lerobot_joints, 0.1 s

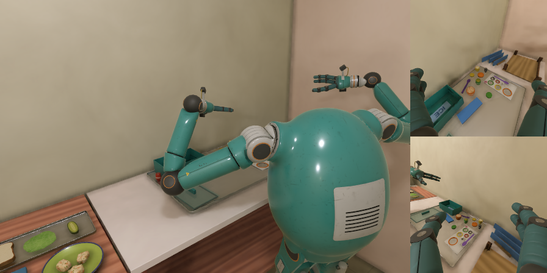R joints 21 66 32 129 109 -55 70, 389 -237 427, 60 80 -9, 79 -57 22, 118, tips 0 -68 146, 12 67 147, -12 67 147. L joints 16 62 43 137 -91 76 -79, 384 304 367, 80 -49 -34, -53 -85 -2, 126, tips 0 97 130, 12 -96 133, -12 -96 133. Torso joints 484. Base. Camera -787 591 689, 92 -20 -35, -23 -97 -6
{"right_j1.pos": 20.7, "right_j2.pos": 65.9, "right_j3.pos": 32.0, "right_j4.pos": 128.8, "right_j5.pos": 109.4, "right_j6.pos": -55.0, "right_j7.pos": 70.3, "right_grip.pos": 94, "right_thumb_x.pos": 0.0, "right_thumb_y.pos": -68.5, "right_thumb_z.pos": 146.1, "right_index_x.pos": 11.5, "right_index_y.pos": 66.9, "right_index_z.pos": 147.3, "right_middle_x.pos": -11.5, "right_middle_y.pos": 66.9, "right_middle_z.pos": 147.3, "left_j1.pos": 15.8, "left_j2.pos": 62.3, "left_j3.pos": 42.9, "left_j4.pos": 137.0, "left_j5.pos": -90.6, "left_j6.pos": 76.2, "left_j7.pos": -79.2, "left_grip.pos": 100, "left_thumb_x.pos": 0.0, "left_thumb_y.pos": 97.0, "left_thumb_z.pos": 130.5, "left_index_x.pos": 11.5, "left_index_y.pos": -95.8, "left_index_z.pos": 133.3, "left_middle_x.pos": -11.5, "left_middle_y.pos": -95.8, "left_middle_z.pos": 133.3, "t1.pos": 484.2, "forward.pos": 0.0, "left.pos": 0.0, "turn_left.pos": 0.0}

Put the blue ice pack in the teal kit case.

{"right_j1.pos": 20.7, "right_j2.pos": 65.9, "right_j3.pos": 32.0, "right_j4.pos": 128.8, "right_j5.pos": 109.4, "right_j6.pos": -55.0, "right_j7.pos": 70.3, "right_grip.pos": 81, "right_thumb_x.pos": 0.0, "right_thumb_y.pos": -59.3, "right_thumb_z.pos": 145.0, "right_index_x.pos": 11.5, "right_index_y.pos": 56.7, "right_index_z.pos": 146.2, "right_middle_x.pos": -11.5, "right_middle_y.pos": 56.7, "right_middle_z.pos": 146.2, "left_j1.pos": 15.2, "left_j2.pos": 66.7, "left_j3.pos": 37.2, "left_j4.pos": 138.5, "left_j5.pos": -96.4, "left_j6.pos": 77.6, "left_j7.pos": -72.2, "left_grip.pos": 100, "left_thumb_x.pos": 0.0, "left_thumb_y.pos": 89.6, "left_thumb_z.pos": 135.3, "left_index_x.pos": 11.5, "left_index_y.pos": -91.8, "left_index_z.pos": 135.7, "left_middle_x.pos": -11.5, "left_middle_y.pos": -91.8, "left_middle_z.pos": 135.7, "t1.pos": 484.1, "forward.pos": 0.0, "left.pos": 0.0, "turn_left.pos": 0.0}
